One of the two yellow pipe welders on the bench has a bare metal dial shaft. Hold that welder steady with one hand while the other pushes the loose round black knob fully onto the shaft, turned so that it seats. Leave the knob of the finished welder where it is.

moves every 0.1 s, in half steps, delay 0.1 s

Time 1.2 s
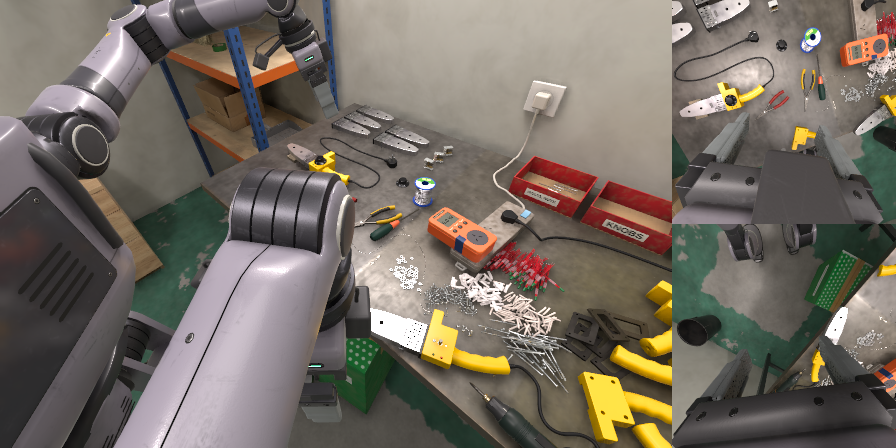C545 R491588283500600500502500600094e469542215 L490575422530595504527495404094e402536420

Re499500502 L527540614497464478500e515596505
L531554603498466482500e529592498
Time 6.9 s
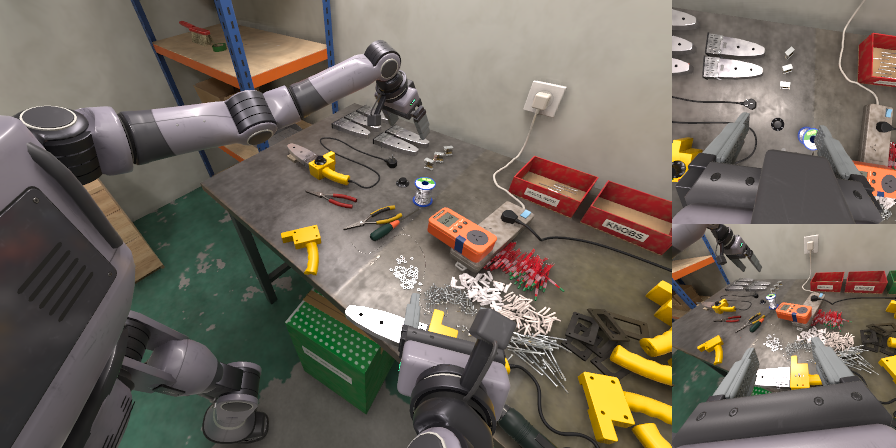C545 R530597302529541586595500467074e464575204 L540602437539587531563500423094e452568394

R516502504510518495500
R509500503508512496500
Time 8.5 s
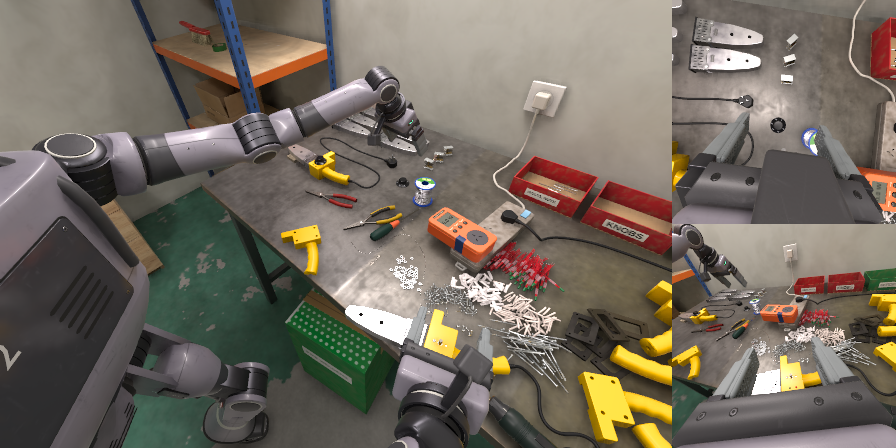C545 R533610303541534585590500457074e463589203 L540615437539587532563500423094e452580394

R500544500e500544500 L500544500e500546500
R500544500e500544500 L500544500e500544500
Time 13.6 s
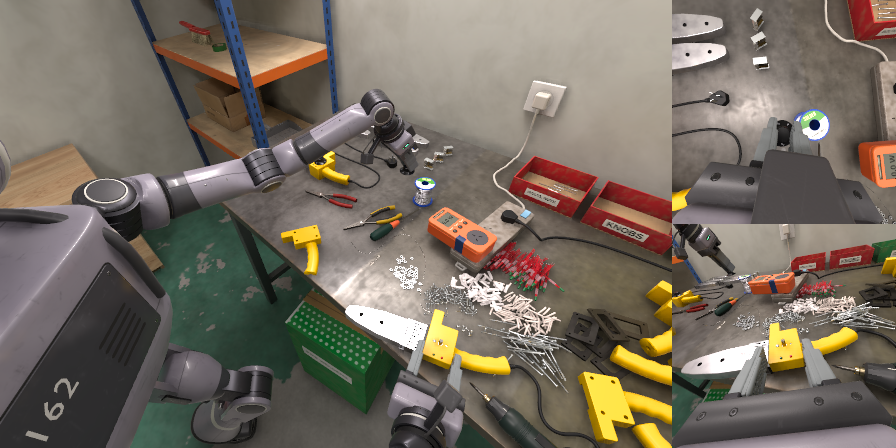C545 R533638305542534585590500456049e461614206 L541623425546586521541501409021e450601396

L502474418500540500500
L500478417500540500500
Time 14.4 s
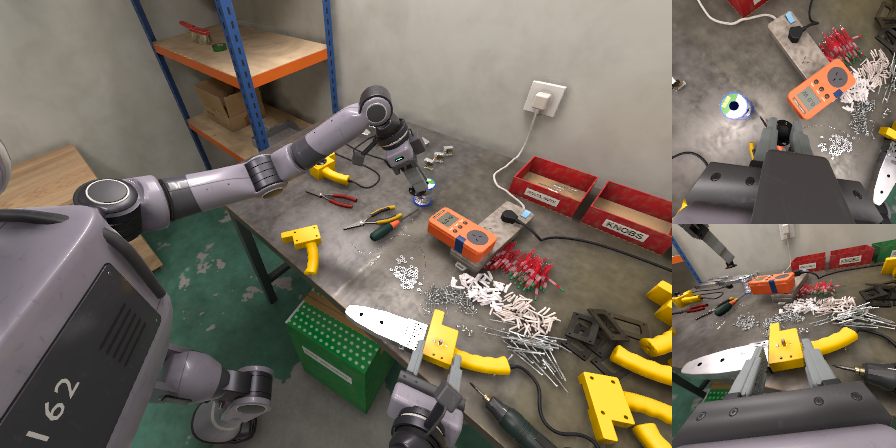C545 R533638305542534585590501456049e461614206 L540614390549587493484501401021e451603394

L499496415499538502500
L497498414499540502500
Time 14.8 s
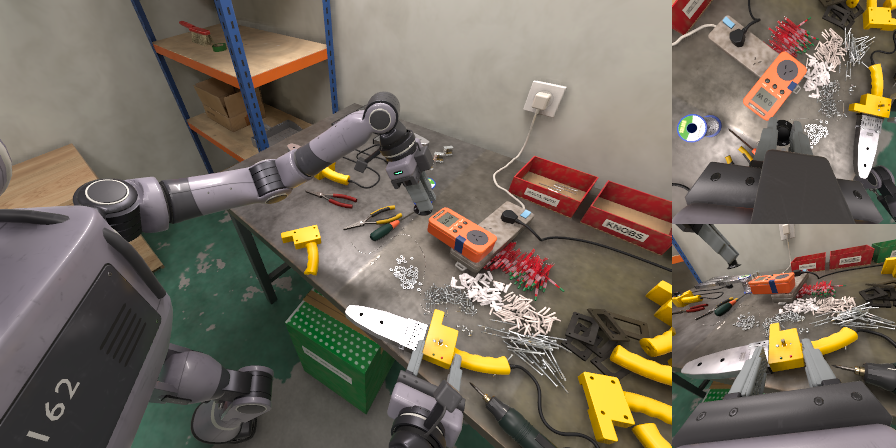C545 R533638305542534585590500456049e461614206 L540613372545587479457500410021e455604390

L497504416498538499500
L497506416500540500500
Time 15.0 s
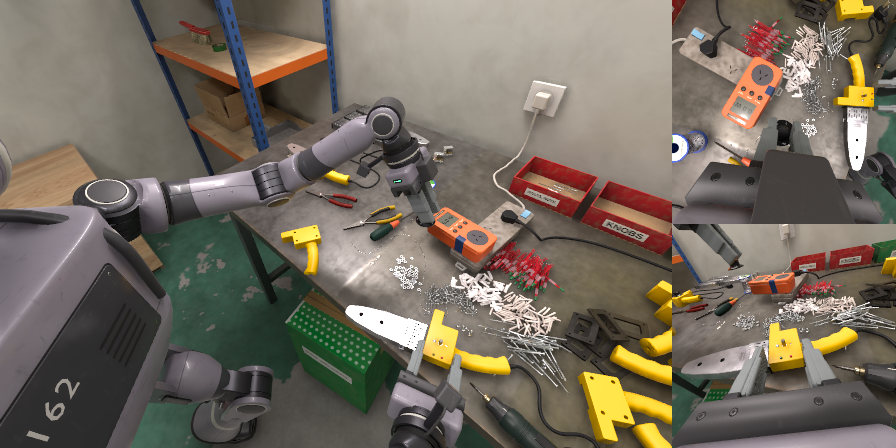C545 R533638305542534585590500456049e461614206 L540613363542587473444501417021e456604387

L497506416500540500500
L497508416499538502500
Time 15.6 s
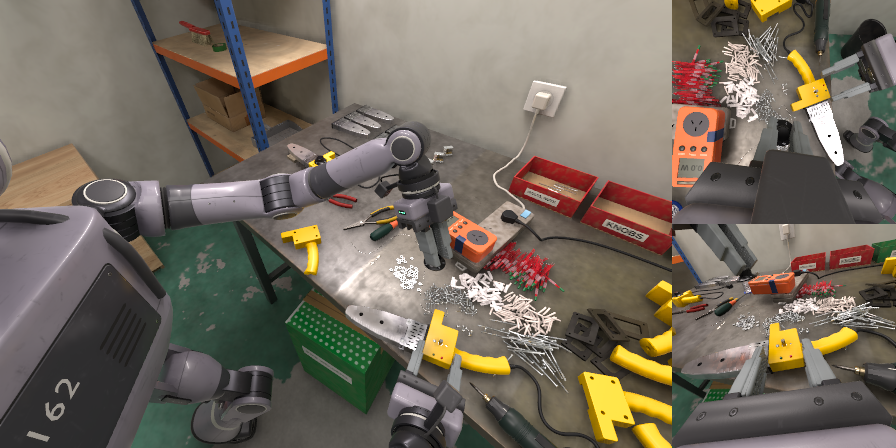C545 R533638305542534585590501456049e461614206 L538615336526587458415500448021e463603375

L495518420500538500500
L495522421500538500500
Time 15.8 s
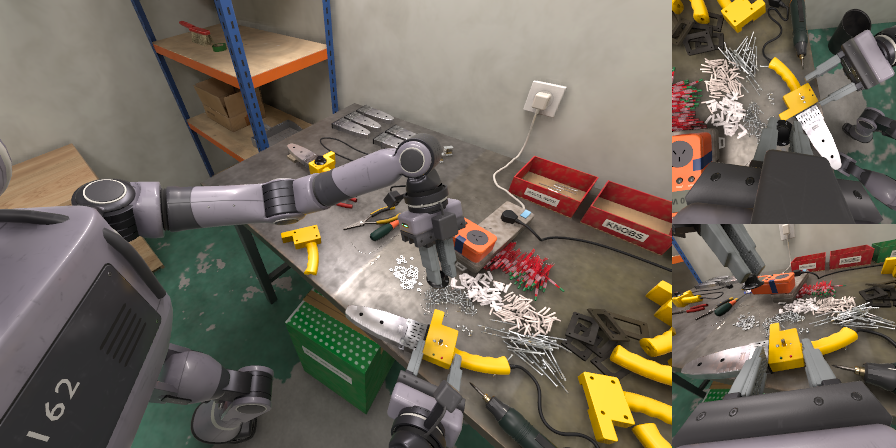C545 R533638305542534585590501456049e461614206 L538617328520587454408500461021e465603370

L496524424500538500500
L496528430498536499500
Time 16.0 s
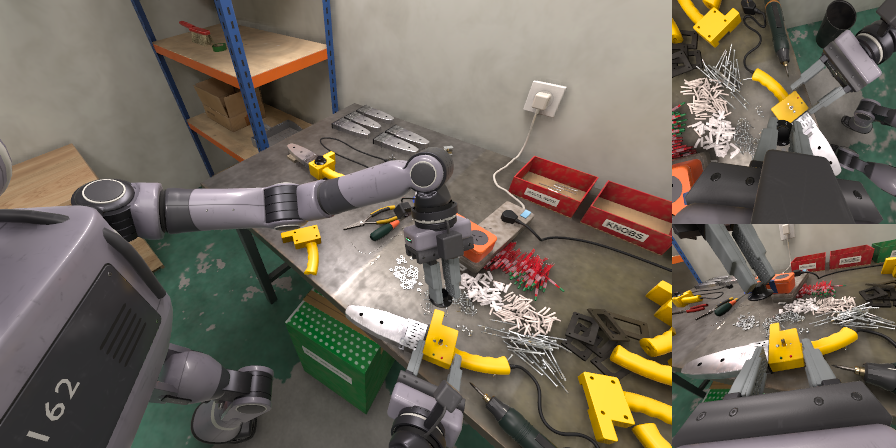C545 R533638305542534585590501456049e461614206 L537619319513587452403500474021e467602365

L496526435498534499500
L497526450500528500500
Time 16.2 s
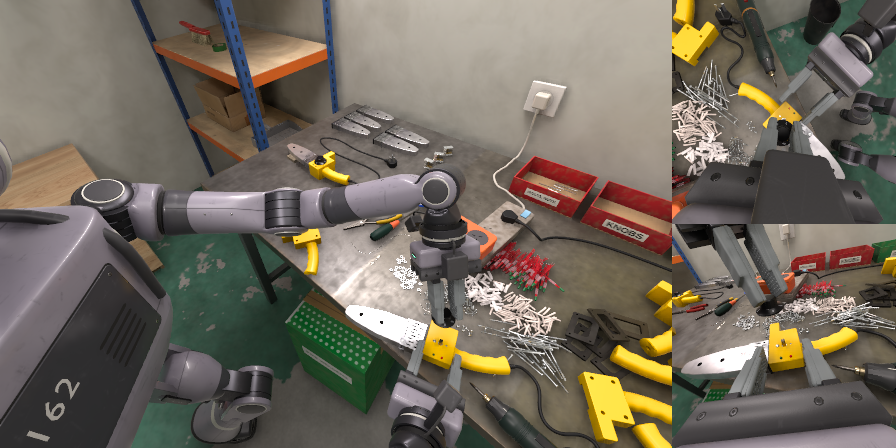C545 R533638305542534585590501456049e461614206 L536622312506587450401500487021e468600359

L498520465500520500500
L498516482500510500500
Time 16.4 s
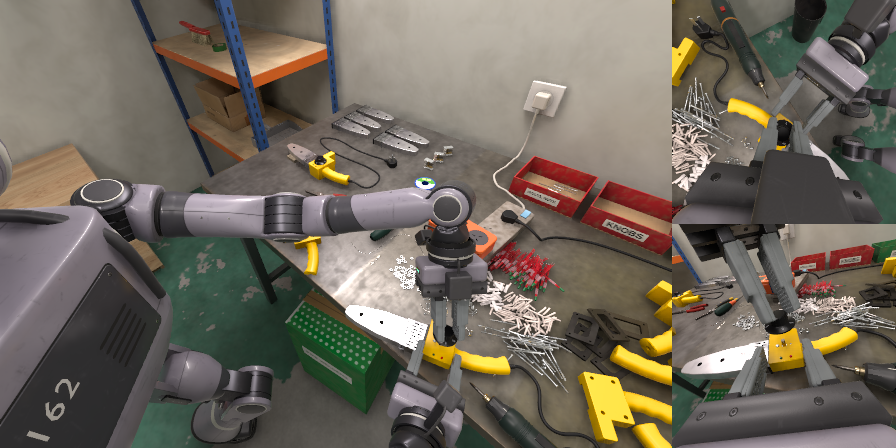C545 R533638305542534585590501456049e461614206 L536625306501587450400500499021e470598354

L499508491500506500500
L501504498
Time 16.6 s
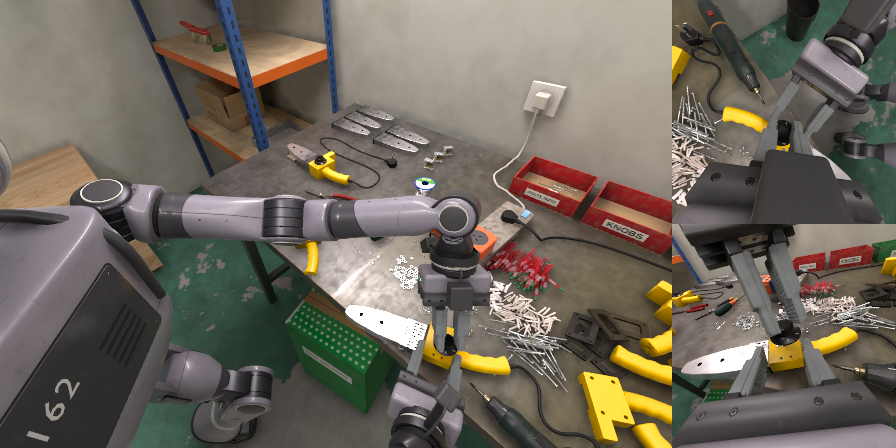C545 R533638305542534585590501456049e461614206 L536627304498587450400500503021e470598351

L501500498
hold
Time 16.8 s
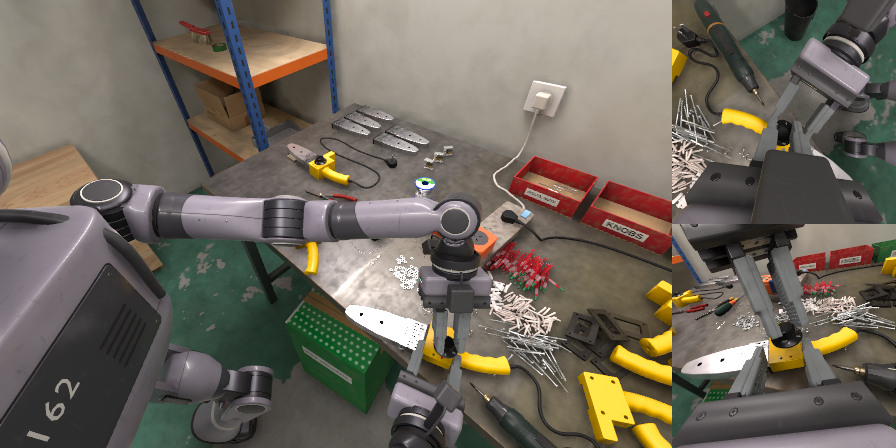C545 R533638305542534585590501456049e461614206 L536627303497587450400500505021e470597351

hold
L500504511
L501510522
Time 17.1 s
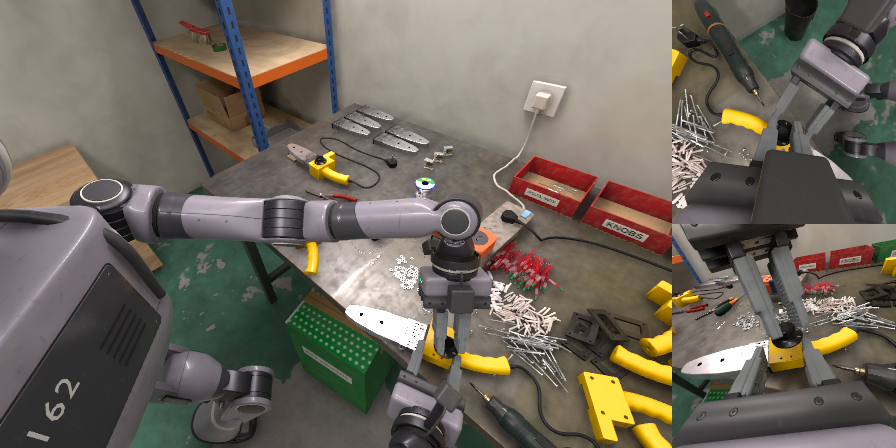C545 R533638305542534585590501456049e461614206 L536627303498587450400500504021e470597351

L501516526
L501518522
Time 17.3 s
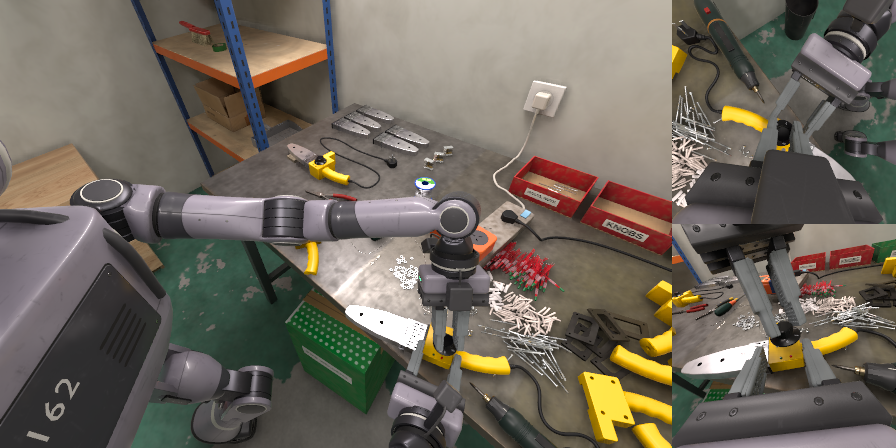C545 R533638305542534585590501456049e461614206 L536628305498587450400500504021e470598352

L502516513
L500512506
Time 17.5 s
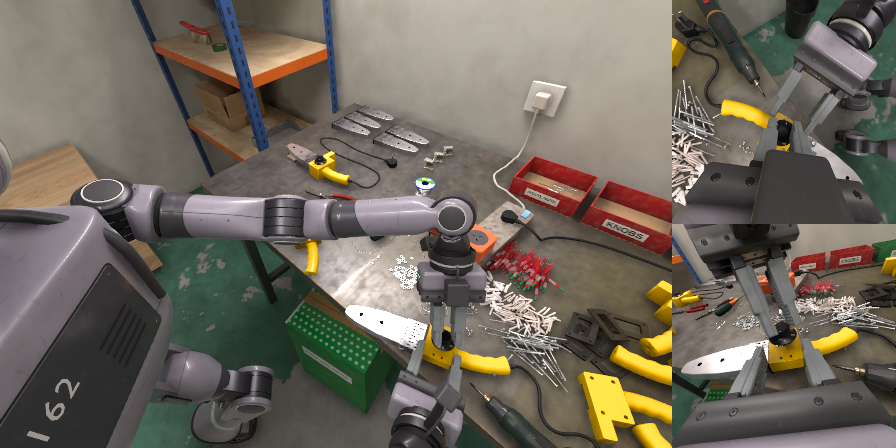C545 R533638305542534585590501456049e461614206 L536630308498587450400500504021e469599353

hold
L500502500
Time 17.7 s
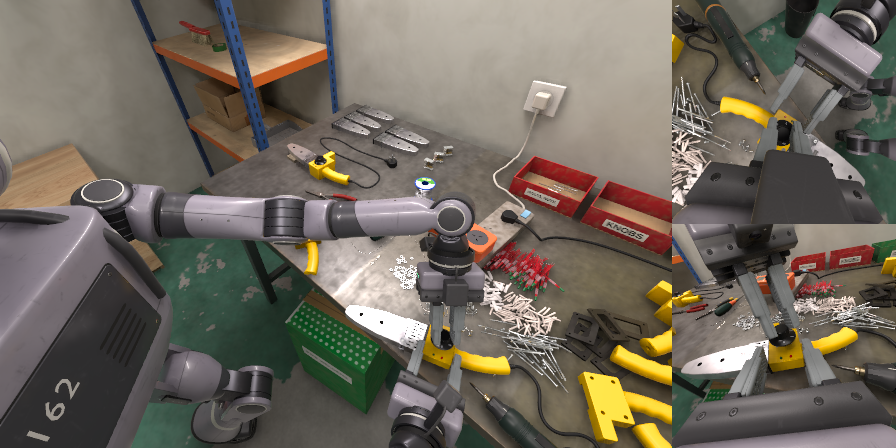C545 R533638305542534585590501456049e461614206 L536631308497587450400500504021e469600354

hold
hold
hold
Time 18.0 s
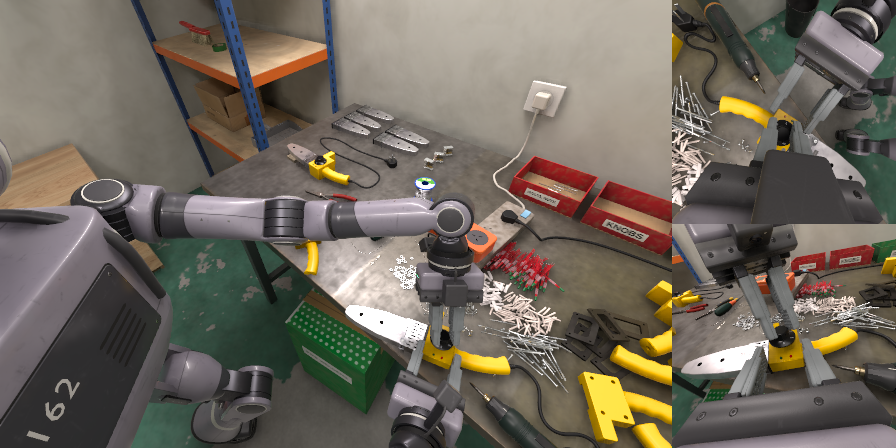C545 R533638305542534585590501456049e461614206 L536631308498587450400500504021e469600354

hold
L500502500
L500504500
L500508500
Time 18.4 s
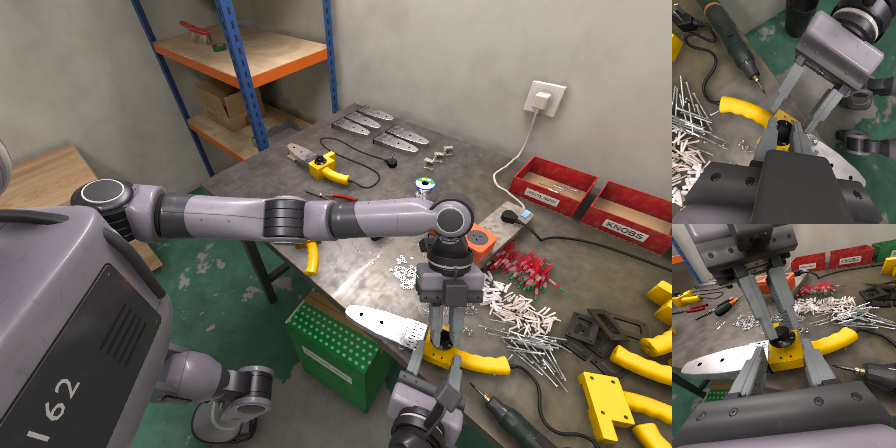C545 R533638305542534585590501456049e461614206 L536631308498587450400500504021e469600354

L500510500
L500510500
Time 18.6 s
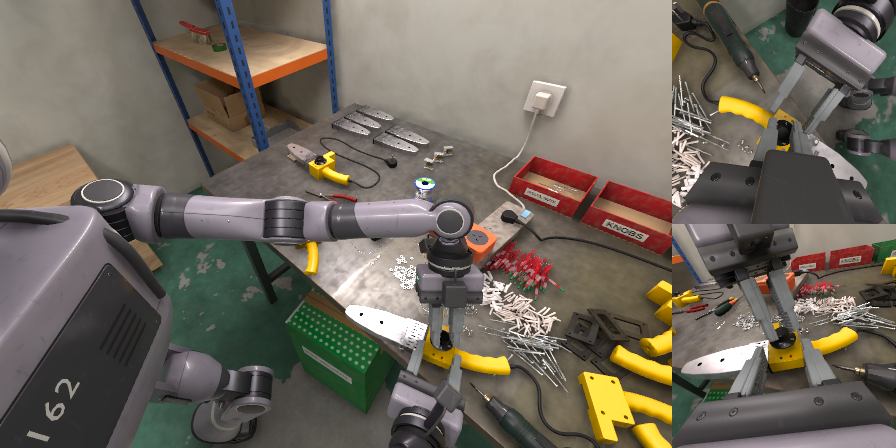C545 R533638305542534585590501456049e461614206 L536632308498587450400500504021e469600354

hold
hold
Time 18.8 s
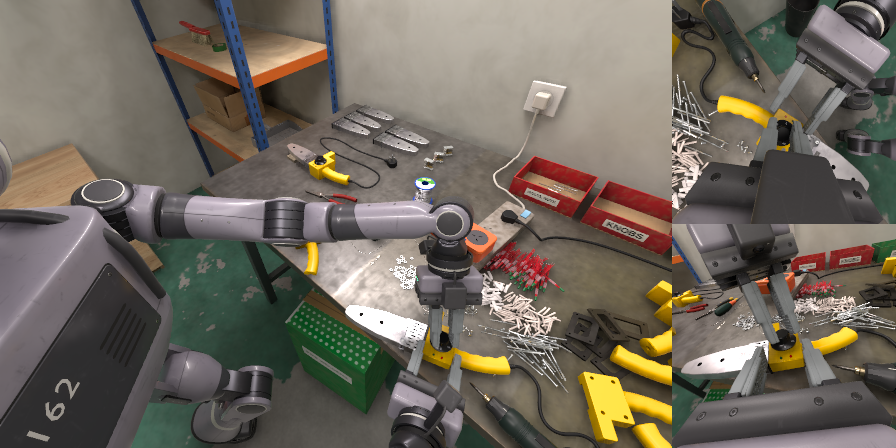C545 R533638305542534585590501456049e461614206 L536633308498587450400500504021e469601354

hold
L500504500
L500506500
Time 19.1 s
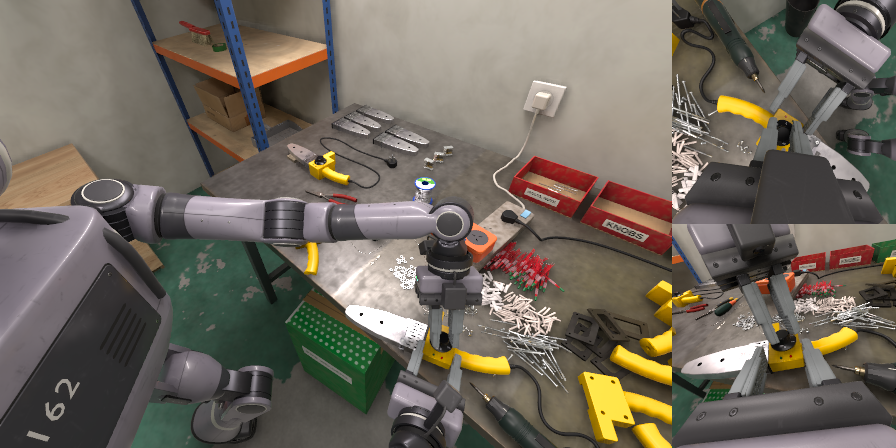C545 R533638305542534585590501456049e461614206 L536633308498587450400500504021e469601354

L500512500
L500516500
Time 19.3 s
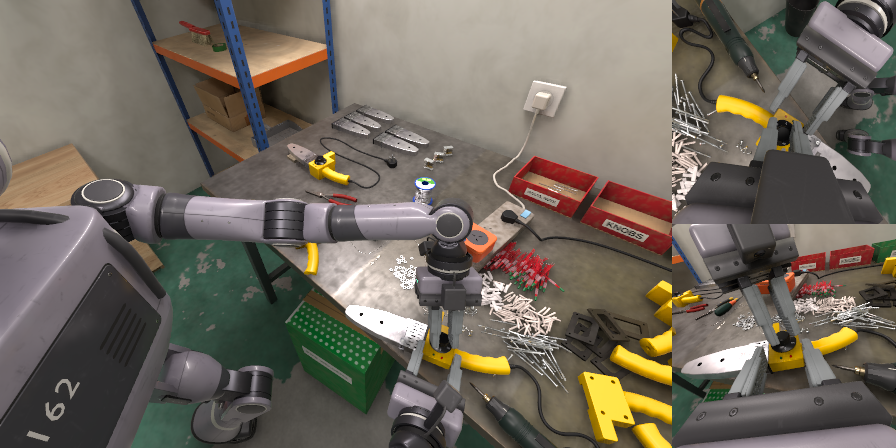C545 R533638305542534585590501456049e461614206 L536634308498587450400500504021e469601354

L500522500
L500530500
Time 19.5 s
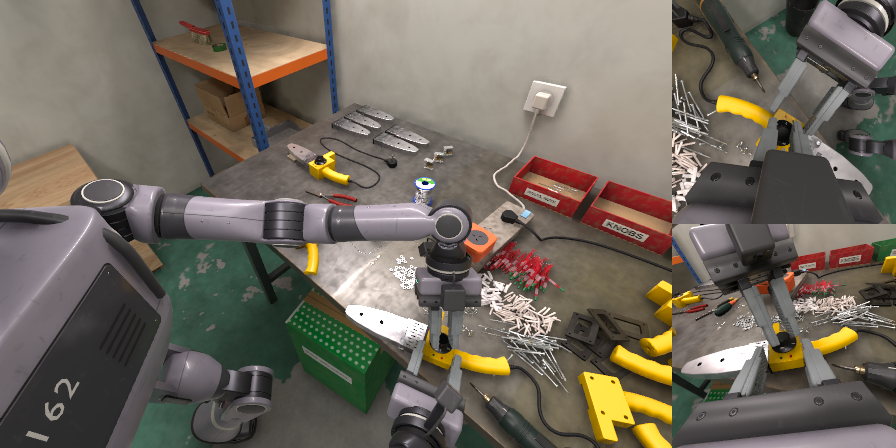C545 R533639305542534584590501455049e461614206 L536634308498587450400500505021e469602354

L499534502
L500536500
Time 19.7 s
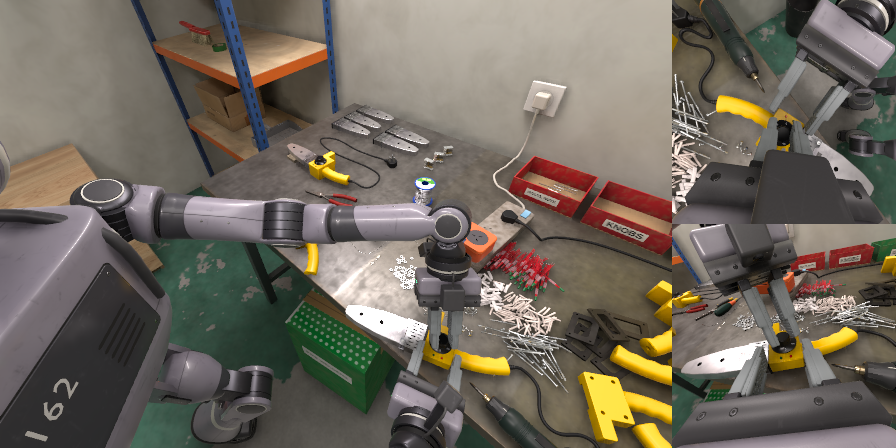C545 R533639305542534584589501455049e461614207 L536635308498586449400501505021e469602354

hold
hold
L501528503
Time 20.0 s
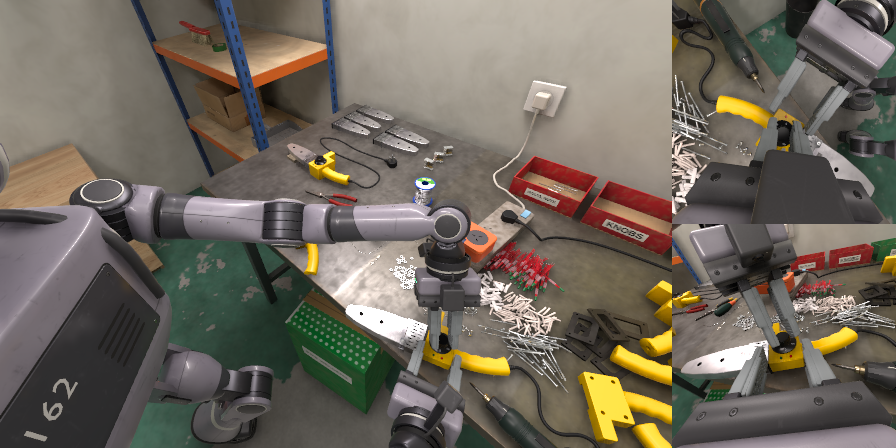C545 R533639305542534584589501455049e461615207 L536635308498586449400501505021e469602354

L501520503
L501508503
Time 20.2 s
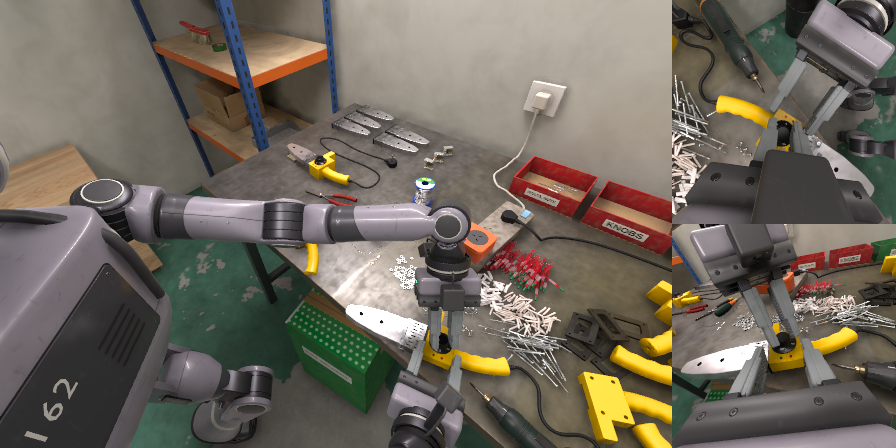C545 R533639305542534584589501455049e461614207 L536635308498586449400501505021e469602354

L501500503
L501496503
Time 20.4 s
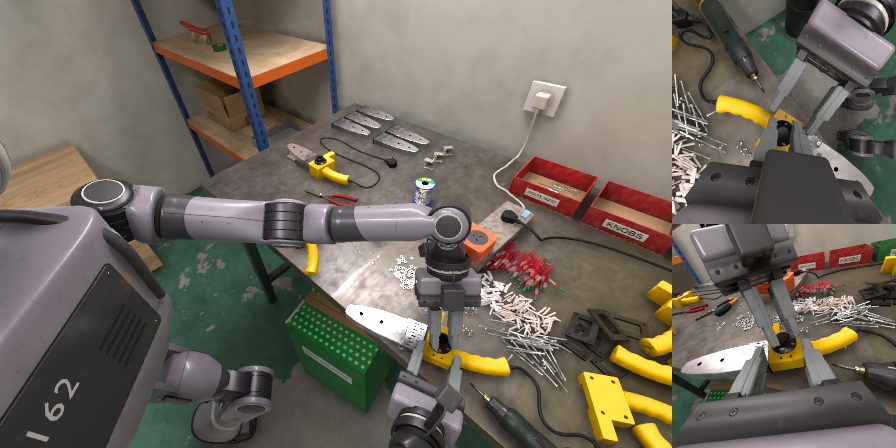C545 R533639305542534584590501455049e461614206 L536635308498586450400500505021e469602354

L502494501
L500492500
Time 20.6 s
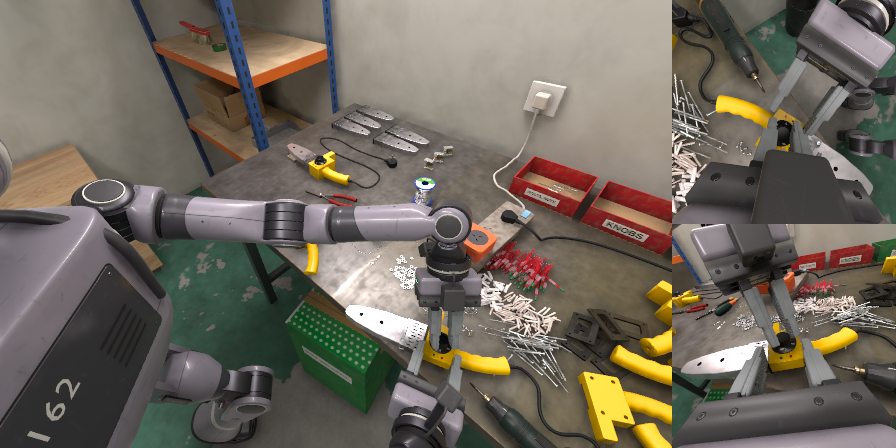C545 R533639305541534585590501456049e461614206 L536635308498587450400500505021e469602354

hold
hold
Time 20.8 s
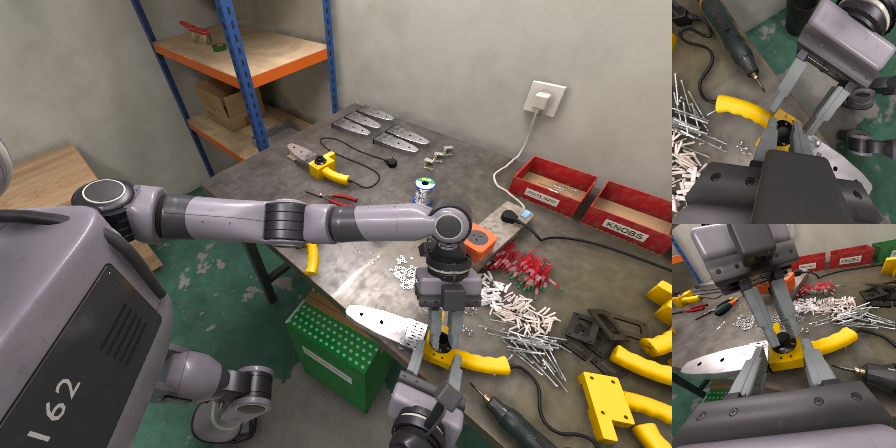C545 R533638305542534585590500456049e461614206 L536634308498587450400500504021e469602354

L500494500
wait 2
R500502500499498502510 L500496500500500500511
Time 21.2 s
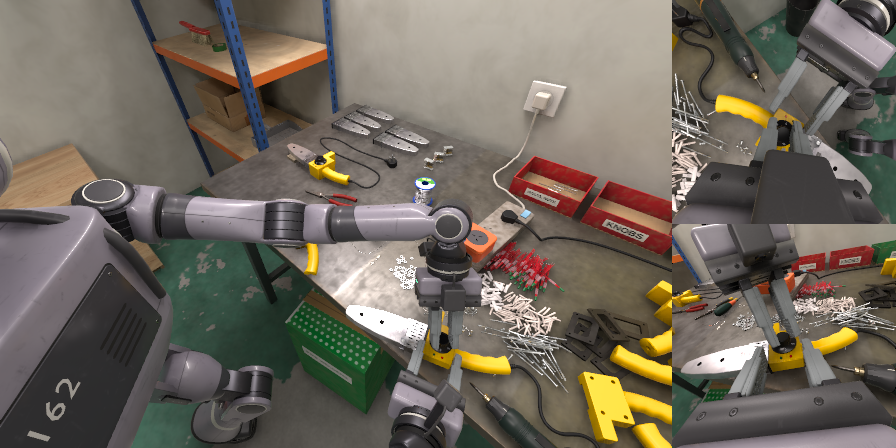C545 R533638305542534584590500456049e461614206 L536634308498587450400500504021e469602354

R498500499 L500498500
R497494497 L499488502
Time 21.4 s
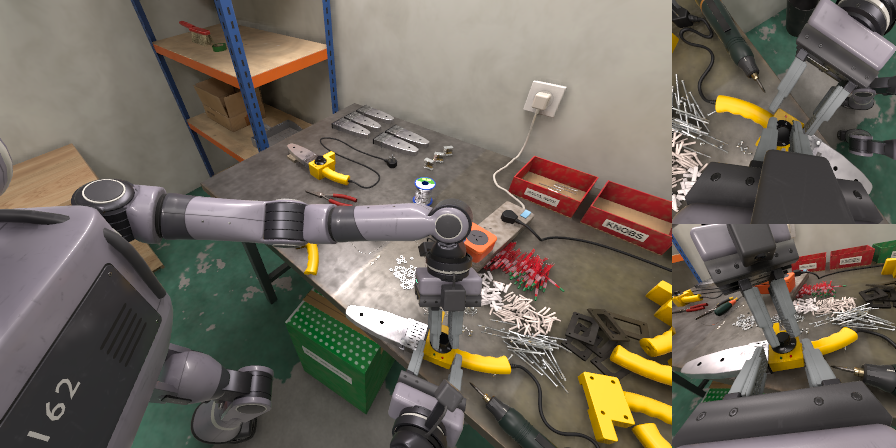C545 R533638305541534585590500456049e461614206 L536634308498587450400501504021e469602354

R495482492 L501474504
R491460478 L503450516
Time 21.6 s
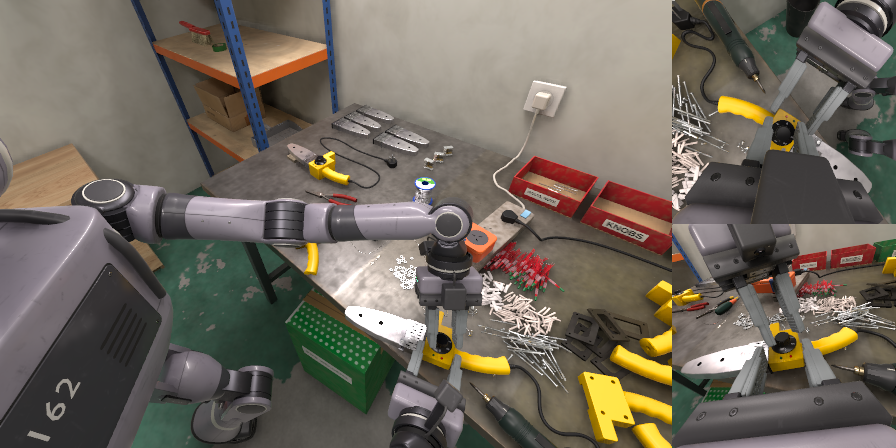C545 R533638305541534585590500457059e461614206 L536632308498587450400501504032e469602354

R486444463 L504430529
R478430449 L506412541
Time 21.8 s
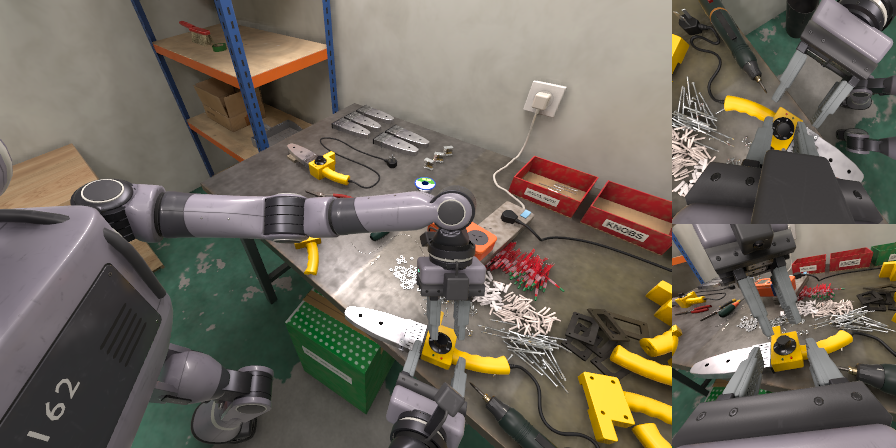C545 R532633302541534585590500456059e462612203 L537626310498587450400501504032e469599354

R474426444 L508408543
R478438449 L508420537
